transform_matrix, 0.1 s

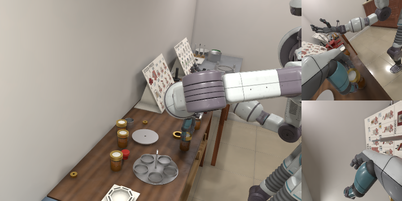R 529 -358 301, 25 67 70, 94 -35 1, 80, tips 21 8 153, 34 109 154, 9 108 154. L 498 66 91, -2 -1 -100, 13 99 -1, 49, tips 21 -21 153, 34 -91 154, 8 -91 154. Base. Camera 307 1305 862, 27 -86 -43, -94 -33 7
right matrix: -0.251 0.936 0.246 0.529 -0.657 -0.351 0.667 -0.358 0.711 0.006 0.703 0.301; gripper: 0.080; thumb: 0.021 0.008 0.153; index: 0.034 0.109 0.154; middle: 0.009 0.108 0.154
left matrix: -0.991 0.131 -0.017 0.498 0.132 0.991 -0.010 0.066 0.015 -0.012 -1.000 0.091; gripper: 0.049; thumb: 0.021 -0.021 0.153; index: 0.034 -0.091 0.154; middle: 0.008 -0.091 0.154
base: 0.000 0.000 0.000

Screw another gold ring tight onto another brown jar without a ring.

right matrix: -0.251 0.936 0.246 0.530 -0.657 -0.351 0.667 -0.359 0.711 0.006 0.703 0.301
left matrix: -0.978 0.209 -0.016 0.498 0.209 0.978 0.000 0.066 0.015 -0.003 -1.000 0.086; gripper: 0.035; thumb: 0.024 -0.048 0.147; index: 0.033 -0.078 0.152; middle: 0.008 -0.079 0.151
